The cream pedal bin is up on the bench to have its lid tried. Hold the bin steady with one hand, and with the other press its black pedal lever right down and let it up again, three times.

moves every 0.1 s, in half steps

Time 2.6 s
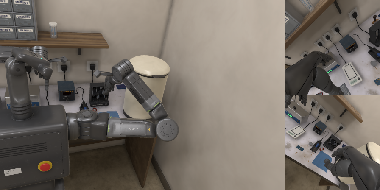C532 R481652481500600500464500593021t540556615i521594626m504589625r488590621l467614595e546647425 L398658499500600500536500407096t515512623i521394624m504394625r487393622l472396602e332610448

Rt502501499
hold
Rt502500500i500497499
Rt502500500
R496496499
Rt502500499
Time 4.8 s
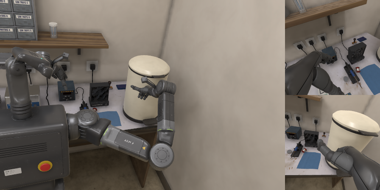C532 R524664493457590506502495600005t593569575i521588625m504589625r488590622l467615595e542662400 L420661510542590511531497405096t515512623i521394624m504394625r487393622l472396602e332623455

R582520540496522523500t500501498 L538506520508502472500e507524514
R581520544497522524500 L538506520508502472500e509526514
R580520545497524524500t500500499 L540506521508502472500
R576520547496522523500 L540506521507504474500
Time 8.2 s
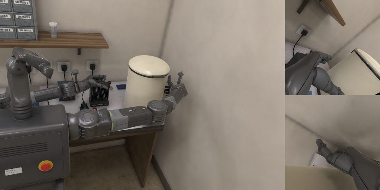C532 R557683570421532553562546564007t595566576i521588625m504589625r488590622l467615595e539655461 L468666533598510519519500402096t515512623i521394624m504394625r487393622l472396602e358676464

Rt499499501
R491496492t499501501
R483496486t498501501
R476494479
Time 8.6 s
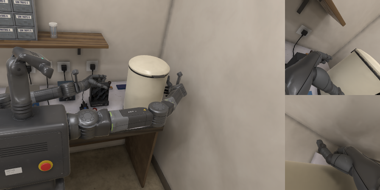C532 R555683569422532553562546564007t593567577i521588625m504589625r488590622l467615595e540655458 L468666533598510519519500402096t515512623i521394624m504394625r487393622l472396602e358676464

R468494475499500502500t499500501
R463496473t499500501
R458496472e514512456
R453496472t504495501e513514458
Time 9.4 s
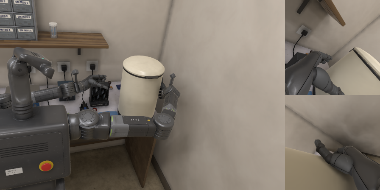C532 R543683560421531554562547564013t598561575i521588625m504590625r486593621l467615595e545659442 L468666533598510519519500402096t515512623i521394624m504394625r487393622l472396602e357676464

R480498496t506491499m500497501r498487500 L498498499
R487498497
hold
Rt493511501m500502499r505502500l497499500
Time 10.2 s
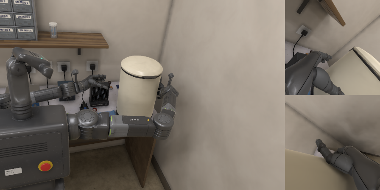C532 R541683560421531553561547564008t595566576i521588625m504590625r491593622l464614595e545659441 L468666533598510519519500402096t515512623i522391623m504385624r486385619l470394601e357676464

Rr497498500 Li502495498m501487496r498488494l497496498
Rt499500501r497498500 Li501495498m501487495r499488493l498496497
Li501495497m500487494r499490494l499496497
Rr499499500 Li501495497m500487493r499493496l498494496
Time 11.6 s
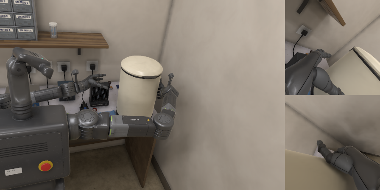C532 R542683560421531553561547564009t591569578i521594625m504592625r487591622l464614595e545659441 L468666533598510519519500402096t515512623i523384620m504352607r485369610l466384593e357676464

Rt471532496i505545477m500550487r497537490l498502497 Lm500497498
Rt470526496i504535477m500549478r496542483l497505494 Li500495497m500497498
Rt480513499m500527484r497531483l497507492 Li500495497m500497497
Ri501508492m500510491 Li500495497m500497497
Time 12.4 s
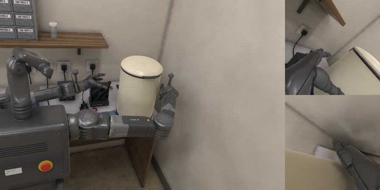C532 R542683560421532552561546564030t556604575i526644597m504653602r483644599l460623585e545659441 L468666533598510518519500402096t515513623i524379617m504347602r485369610l466384593e357676464

R512512468507488485500 L505500488498508499500i500495497
R513516458510484482500 L509500487498512499500i500495497e499478504
R518520449511480478500 L510502485497512500500i500495496e498472506
R516524445513478476500 L512502484497514500500i500495496e500474506
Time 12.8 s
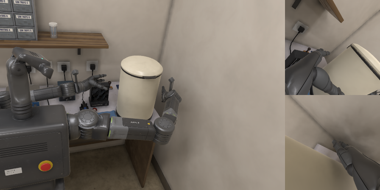C532 R545687552420539546559534574030t556604575i526644597m504653602r482645597l460623585e546661435 L470667530599510511511499401096t515512623i524374614m504347602r485369610l466383593e356673465

R517524441513478476500 L510504485497514500500e502478504
R516524439513478476500 L509502487498514499500i501495496e503478503
R514524438511478475500 L509502487498514499500e505476504
R511524438512478474500 L509500487497514500500i501495496e506474505
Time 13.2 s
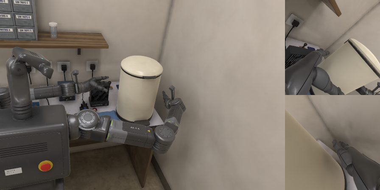C532 R548694539421549537551517585030t556604575i526644597m504653602r482645597l460623585e546666427 L473668527600510501501497400096t515512623i525372612m504347602r485369610l466383593e356668466

R510524437512476474500 L509502487496516499500
R508522438514476475500 L508500488496516499500i500495496
R507522440513476476500 L509502489497514500500i500495496
R507522440511476475500 L509500489498514499500
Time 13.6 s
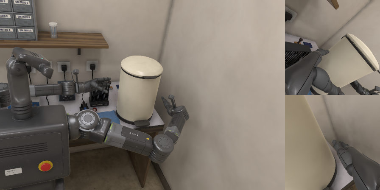C532 R551699526426560529537500593030t556604575i526644597m504653602r482645597l460623585e544672419 L475669525599509490490494401096t515512623i525368609m504347602r485369610l466383593e357663467

R506522441511478475500 L508500491498514499500i500496496
R504520443512478474500 L508500491497514500500i501496496
R502520443512476474500 L508500491497514500500i501496496
R499522446512476474500 L509500492497514500500
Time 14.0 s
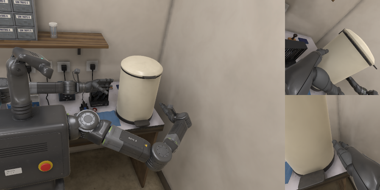C532 R552705514434571523520487597030t556604575i526644597m504653602r482645597l460623585e542676412 L477669523597509479480492402096t515512623i525365606m504347602r485369610l466383593e359656467

R498520451513476476500 L509500492498512499500i500496496
R497520452513476476500 L508500491498512499500i500496496
R495520454511476475500 L508500491497508500500
R493518457511476475500 L508498491i500498498
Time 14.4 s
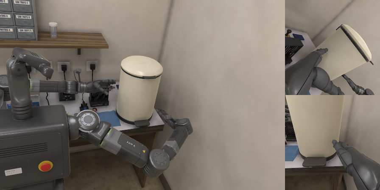C532 R552710504444581520500476597030t556604575i526644597m504653602r482645597l460623585e540680406 L479669521595508471472491404096t515512623i526361603m504347602r485369610l466383593e363652467

R490518462512476474500 L508498491
R489518467512476474500 L508498491
R487518470512476474500 L508498491i500501500
R485516474511476475500 L507500492
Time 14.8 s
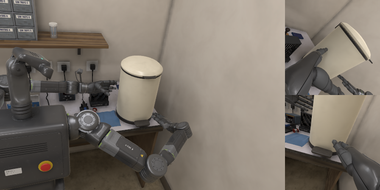C532 R551715496457588519478470593030t556604575i526644597m504653602r482645597l460623585e538683401 L481669519595508471472491404096t515512623i526361602m504347602r485369610l466383593e364653467

R483514480511476475500 L507500492i500502501
R482514484512478474500 L507500492i500501501
R481514491511478475500 L504498493
R481512497510480477500 L502498494
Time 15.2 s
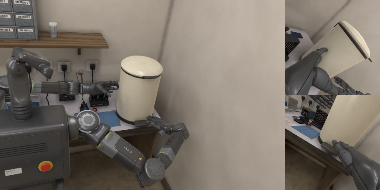C532 R548719493471594520457468585030t556604575i526644597m504653602r482645597l460623585e536685399 L483670518595508471472491404096t515512623i525363603m504347602r485369610l466383593e365653467

R480508501507482480500e496512505 L504498495
R483506504506484484500 L504498495
R486504504506488487500 L501498496
R489502504505492491500 L501500496
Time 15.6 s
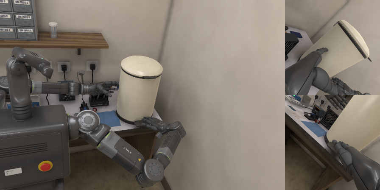C532 R545721494481596522444471577030t556604575i526644597m504653602r482645597l460623585e535687399 L484670517595508471472491404096t515512623i525363604m504347602r485369610l466383593e365654467

R493500502502496494500 L500498497
R496498502
hold
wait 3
R499498502
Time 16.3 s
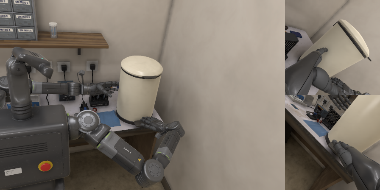C532 R545721494483596523442471576030t556604575i526644597m504653602r482645597l460623585e535687399 L484670517595508471472491404096t515512623i525363604m504347602r485369610l466383593e365654467

R499500504 L497498500
hold
hold
hold
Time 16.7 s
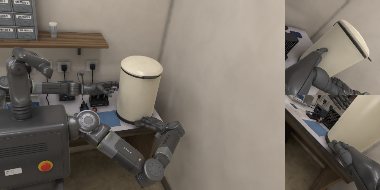C532 R545721495483596523442471576030t556604575i526644597m504653602r482645597l460623585e535687399 L484670517595508471472491404096t515512623i525363604m504347602r485369610l466383593e365654467

R497502497 L501498496
R497510497 L504498493
R497516497 L505500491
R497520497 L505500491
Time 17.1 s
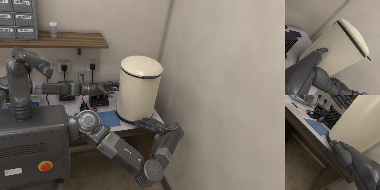C532 R545724495482596523442471576030t556604575i526644597m504653602r482645597l460623585e535688399 L485670516595508471472491404096t515512623i525363604m504346602r485369610l466383593e366654467

R497520497502498501500 L504498493
R498518499 L502498494
R497512500500500500500 Lm500502502
R497508500 L501498496m500503503
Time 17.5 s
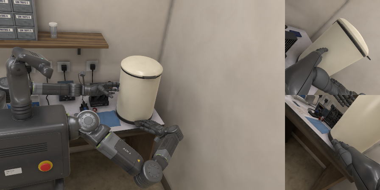C532 R544728495482596523441470575030t556604575i526644597m504654601r482645597l460623585e534690399 L486670515596508472473491404096t515512623i525363604m504346601r485369610l466383593e366655467

Lm500504504
Rm501499501 Lm500505505
Lm500505506
Lm500504505
R498502499m501499502 Lm500504505
R500510497 L503498497m500503504
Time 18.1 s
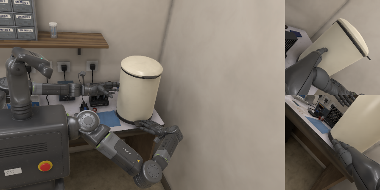C532 R544728495482595524441470575031t556604575i527644597m504655600r482645597l460623585e534690399 L486670515596508472473491404096t515512623i525363604m504347603r485369610l466383593e366655467

R500520497i500500499m501498503 Lm501502503
R501530496m501498502 L505500497m501502502
R500540494i500498502 Lm502501500
R500546494i501496505m501495506 L506500500m503496495
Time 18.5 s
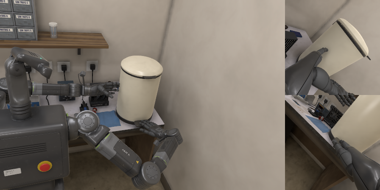C532 R544731494480594527442467575035t556604575i526648590m504659594r482650591l460623585e532693399 L486670515596508473474491404096t515512623i525363604m504348604r485369610l466383593e366655467

R501550496i501494508m501492510r501494508
R501548496i501492511m501490513r501492510
R500546494i501490513m501488515r501491512e509490505 L503500503501504498500m503496494
R500540494m501487517r501490513e514478502
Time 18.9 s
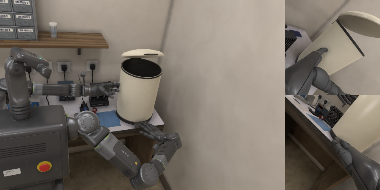C532 R544736494479593530443464574037t556604575i526650588m504661592r482651589l460623585e531695400 L487670514596508472473491404096t515512623i525363604m505343598r485369610l466383593e367656467

R500534494i501490513m501486518r501489514e514476502 Lm502496494
Ri501489513m501486517r501491511e513480503 Li500500501
Rm501486516r501490512 Li500502502m500497494
Ri501490511m502486515r501489512 Li501501501m498501502
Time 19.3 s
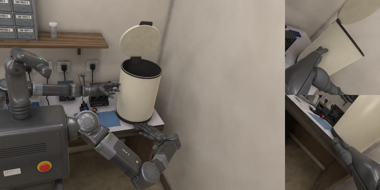C532 R544738495479594529443465574033t556604575i527646594m504658596r482648593l460623585e532693400 L487670514596508472473491404096t515512623i525364605m506339592r485369610l466383593e367656467

Ri501489512m502486515r501488513 Li501500500m498503504
R501522493i501489512m502484516r502488513 Li502499499m499503504
R502518491i501489511m501483517r502487513 Li503497497m500504505
R502502491m501483517 L499500502i503496496m500508510
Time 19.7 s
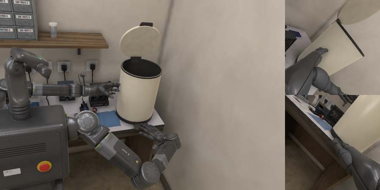C532 R544737495479593529443464574031t556604575i527644596m504656599r482646596l460623585e532693400 L487670514596508472473491404096t515512623i525364605m505342596r485369610l466383593e367656467

R502486491i501490510m501483517r502488512 Li504496495m500510511
R502478494m501484515r501489510 L497498500i501497497m499510511
R500476497i500494506 Li499501501m499510511
R498476499i499496504m501488510r500494505 Li498502503m498509510
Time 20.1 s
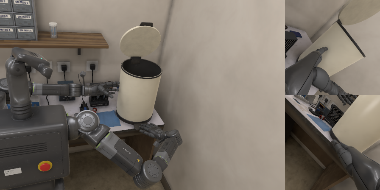C532 R545733494481595525442468575021t556604575i528634606m505645610r484635607l460623585e534689399 L486670515596508473473491404096t515512623i528360601m504347602r485369610l466383593e366656467

R498478499i499505495 Li498503503
R497480500i499509490m500495504r499509492 L502498491m499506506
R497484500i500509491m499499500r499510491 Lm500502502
R499486502i500505495m499503497r499509491 Lm501499498
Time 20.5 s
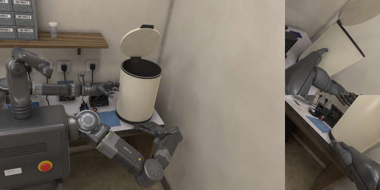C532 R544729494482595524441470575021t555604575i527642599m505638616r483640602l460623585e535687398 L486670515596508473474491404096t515512623i526363604m503348603r485369610l466383593e365656467

R499486502i500502498r500505495 Lm503498497
R499486502m499505496 Lm504498497
R497490500m499504496r500501499 Lm504500500
R497494500m499504496 Lm504503503
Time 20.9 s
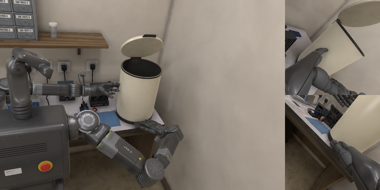C532 R545727494482596523441470575025t555604575i527644597m504644611r483645597l460623585e536686398 L486670514596508472473491404096t515512623i526363604m505344599r485369610l466383593e366656467

R497496500m500505496 Lm503505506
R498496499m500506495 L498498499m503506508
Rm500506494 Lm502504506
R498498499 Lm501505507
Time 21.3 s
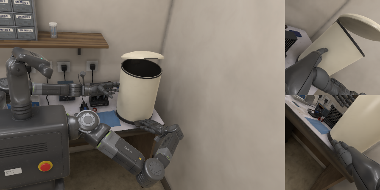C532 R544726494482596523441471575028t555604575i527644597m504651605r483645598l460623585e536686398 L486670515596508472473491404096t515512623i526363604m505346602r485369610l466383593e365656467

Lm500503504
Rm500501499 Lm500498497
Lm500496495
L500498497m500496495
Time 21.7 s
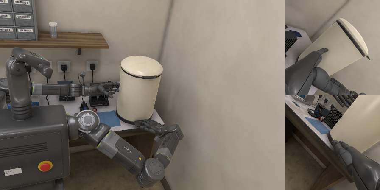C532 R544727494482596523441471575030t555604575i527644597m504653602r483645598l460623585e536686398 L486670514596508472473491404096t515512623i526363604m504345601r485369610l466383593e365656467

R498508499 Lm500496495
R498520499 L499500502m501496495
R500530497 Lm501496495
R500538494 L500498500m501497495
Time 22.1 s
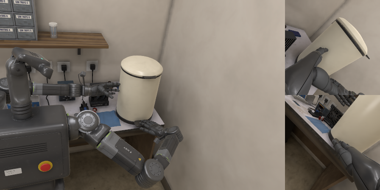C532 R545729494481595525441469575032t555604575i527645594m504656598r482647595l460623585e535687399 L487670514595508471472491404096t515512623i526363604m505341594r485369610l466383593e366656467

R500546494i500498503 L502498501m500501502
R500552494i500496505m501496505 Lm500502503
R501552496i501496506m501492510r500494508 Lm499503504
R500550497i501494508m501490513 Lm499504506
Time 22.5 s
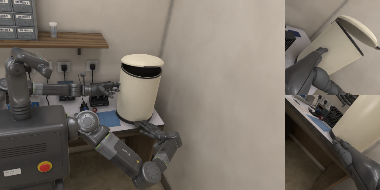C532 R545735494479593529443464574037t555604575i526651587m504661591r482652588l460623585e533692399 L487669514595508471472491404096t515512623i526363604m505341595r485369610l466383593e367655467

R498542496i501492511m501488515r500491512 Lm499506508
R498536496m501487517r500490513 L502500501m499508510
Ri501490513m501486518r500490513 L502500501m499507508
Rm501485518r500489514
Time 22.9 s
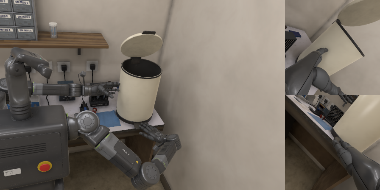C532 R544738494479593529443464574035t555604575i527648591m504660594r482650591l460623585e532693400 L486670515596508472473492404096t515512623i526363604m504344599r485369610l466383593e367656467

Ri501490512m501485518 Lm498506506
Ri501490511m502485516r501489512 Lm498507508
Ri501490511m502484516 Lm499509510
Ri501489511m502484516r501489511 L503500497m500510510
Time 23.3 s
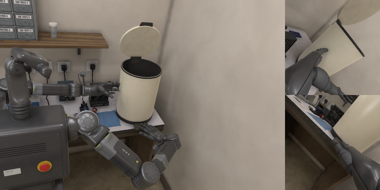C532 R544738495479593529443464574032t555604575i527645595m504656598r482647595l460623585e532693400 L486670515596508473473492404096t515512623i526363604m503346601r485369610l466383593e367656467

R502520491i501489510m502484516r501488512 Lm501509510
R502504491i501489510m502485515r501488512 Lm502508508
R502488491m502485515 L504498493m502506506
R501478493i500490509m502485514 L504498493m502502502
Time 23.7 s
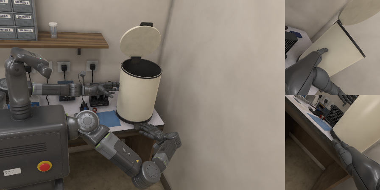C532 R544735495480594527442466574026t555604575i528639601m505651604r483641601l460623585e533691399 L486670515596508473474491404096t515512623i526363604m505349605r485369610l466383593e366656467

R501476496m501488511r500492507 Lm501500499
R500476497i499496503m500490509r500493506 L502498491m501499498
R497478500i499505496r500503497 Lm500499498
R497480500i499509493r500508493
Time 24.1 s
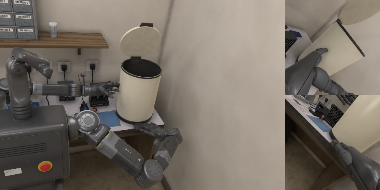C532 R545731494481595524442470575018t555604575i527633606m506641614r483634608l460623585e535688398 L487670515596508472473491404096t515512623i526363604m505346600r485369610l466383593e366656467

R499482502i500508493m499499500r500509491 Lm499501502
R499486502i500506494m499502498r499507493 L500498497m499504505
R497486503m499504497
R497488500m499504497r500502498 Lm500504505
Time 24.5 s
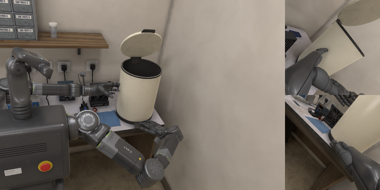C532 R544728494482596523441470575024t555604575i527643597m505642613r482644598l460623585e535686398 L486670515596508472473491404096t515512623i526363604m504346601r485369610l466383593e366656467

R497490500m499505496 Lm501504505
R498494499m499505495
Rm500505495 L501500496m502504505
R500496500m500506493
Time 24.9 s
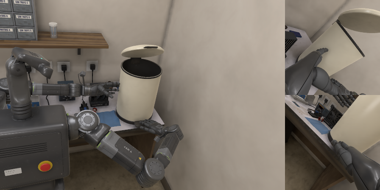C532 R544727494482596523441471575027t555604575i527643597m504649607r483645597l460623585e536686398 L486670515596508472473491404096t515512623i526363604m504346602r485369610l466383593e366656467

Lm502504505
Lm502504505
Lm502502501
Lm501496495
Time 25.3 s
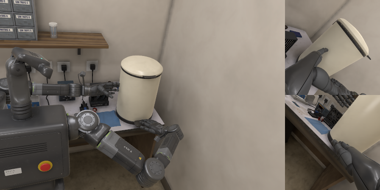C532 R544726495482596523441471575029t555604575i527643597m504653602r483645597l460623585e536685398 L486670515596508473473491404096t515512623i526363604m505347603r485369610l466383593e366656467

Lm500496495
Lm500496495
R497498500 Lm499496495
Lm499496495
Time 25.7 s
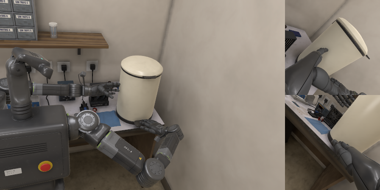C532 R545726494482596523441471575029t555604575i527643597m504653602r483645597l460623585e536685398 L487670514596508472472491404096t515512623i526363604m504343598r485369610l466383593e366656467

Lm499496495
R498500499 Lm500497495
R498508499 L500498497m500502502
R497520497 L503498497m501502504
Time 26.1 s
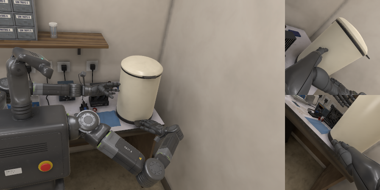C532 R545727494482596523441471575029t555604575i527643597m504653602r483645597l460623585e536686398 L487670514595508471472491404096t515512623i526363604m504341595r485369610l466383593e366656467

R498530496 L504498498
R500538494 Li500499499m501500500
R501548496m501498502 L504498498m502504505
R501554496m501495507r500497504 L504500498m502507509
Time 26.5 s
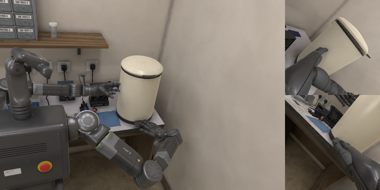C532 R544732494480594527442466574035t555604575i526649590m503659593r482650591l460623585e534690399 L487670514596508472472491404096t515512623i525362603m504341595r485369610l466383593e367656467

R501554496i501496505m502492511r500493508 Li501500501m503509512
R498550496i501494509m502490514r500492511 Lm502510511
R498542496i502492511m502490514r500490513 Lm502510511
R500534497i502491512r500489515 Lm501508509
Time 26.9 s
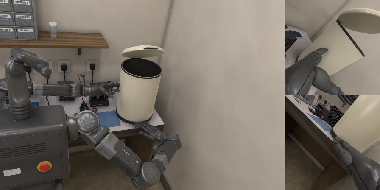C532 R544737494479593530443463573037t555604575i526650588m504661591r482652588l460623585e532693399 L487670515596508473474491404096t515512623i526362604m505345599r485369610l466383593e367656467

Ri502489514 Lm500510511
Ri501489513m502489514r500491512 Lm499510511
Ri501489512m502488515r500489512
R500518494i501488512m502488514r500490512 Lm498510510
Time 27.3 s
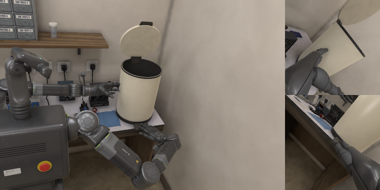C532 R544738495479593529443464574033t555604575i527646594m504658596r482648594l460623585e532693400 L487670515596508474474491404096t515512623i526362604m504346601r485369610l466383593e367656467

Ri501489512m502488514r500490511 Lm499509509
R501522493i501489511m502488513r500490510
R501516493i501489511m502488513r500490510 L507500492
R502498491m502488513r500489510 L504500493m500508508
